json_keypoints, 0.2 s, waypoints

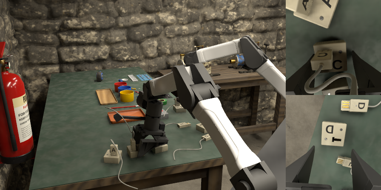R 452 -183 886, -10 6 -99, 35 94 2, 75. L 546 152 834, 12 14 -98, 82 -57 2, 75. Camera -67 871 1357, 59 -74 -31, -79 -62 -3
{"right": {"points": [463.6, -190.0, 1005.3, 435.0, -227.6, 885.2, 468.4, -138.8, 886.9]}, "left": {"points": [532.6, 135.2, 951.7, 585.2, 124.5, 834.4, 507.7, 178.9, 832.9]}}

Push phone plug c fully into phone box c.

{"right": {"points": [464.3, -194.1, 1003.7, 433.2, -230.9, 884.0, 468.2, -142.8, 885.4]}, "left": {"points": [532.6, 135.2, 951.7, 585.3, 124.4, 834.4, 507.6, 178.9, 832.9]}}
